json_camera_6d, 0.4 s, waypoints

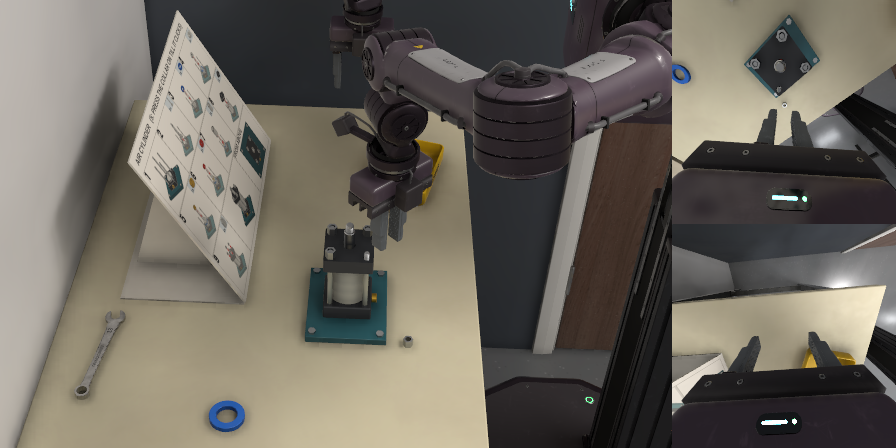R 44 -259 1922, -2 76 65, 100 4 -2, 69. L 71 16 1465, -2 76 65, 75 -42 51, 20. Base. Camera 1995, 2 -76 -65
{"right": {"position": [0.044, -0.259, 1.922], "rotation": [0.041, -0.647, 0.762, 0.999, 0.042, -0.019], "gripper": 0.069}, "left": {"position": [0.071, 0.016, 1.465], "rotation": [-0.658, -0.501, 0.563, 0.753, -0.419, 0.507], "gripper": 0.020}, "base": [0.000, 0.000, 0.000]}

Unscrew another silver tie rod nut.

{"right": {"position": [0.044, -0.260, 1.922], "rotation": [0.041, -0.646, 0.762, 0.999, 0.042, -0.018], "gripper": 0.069}, "left": {"position": [0.012, -0.040, 1.483], "rotation": [0.106, -0.641, 0.760, 0.994, 0.083, -0.068], "gripper": 0.020}, "base": [0.000, 0.000, 0.000]}
